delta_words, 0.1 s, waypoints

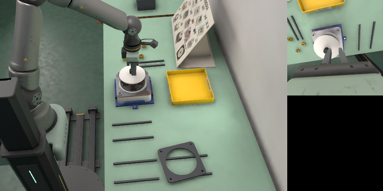R -67 940 1008, -1 100 -1, 0 -1 -100, 23. Base. Camera 1912, -2 74 68, 100 3 0

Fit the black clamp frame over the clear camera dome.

R right 22 down 12 near 74 cw 13 open 1 B500500500
